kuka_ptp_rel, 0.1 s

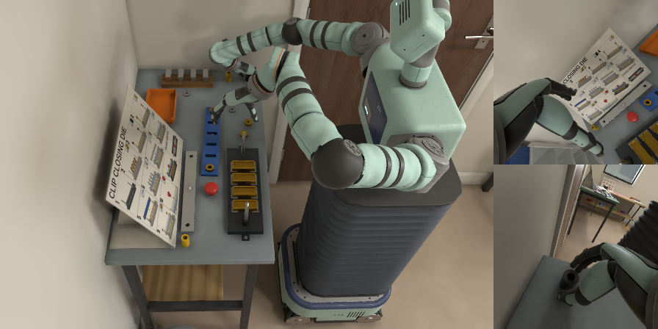R joints 51 56 -64 47 127 -136 -105, 387 -537 19, -12 -40 -91, -96 28 0, 42, tips 13 12 105, 20 66 105, 6 67 105. L joints 119 54 -83 111 112 -96 114, 465 52 391, 0 0 -100, -100 0 0, 81, tips 13 10 103, 18 -89 104, 3 -90 105. Torso joints 286. Base. Camera 511 822 1195, -7 -61 -79, -100 4 5

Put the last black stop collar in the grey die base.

R: GRIP(39.1)
R: SET_thumb({thumb_x 0.0, thumb_y 3.1, thumb_z 0.0})
R: SET_index({index_x 0.0, index_y -2.6, index_z 0.0})
R: SET_middle({middle_x 0.0, middle_y -2.5, middle_z 0.0})
